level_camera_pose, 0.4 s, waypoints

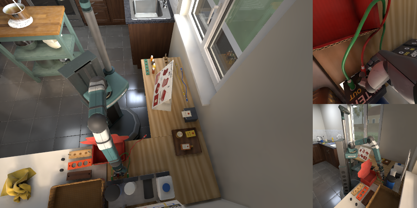R -218 1236 -19, -43 67 -61, 76 63 15, 3, tips 22 33 107, 19 57 108, 6 45 63. Base. Camera 2037, 6 89 44, 100 -6 0
R446809245457567439576563515003t500500500i500500500m500500500 B500500500

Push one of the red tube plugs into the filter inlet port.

R445808247457567439576563516000t499512493i502489494
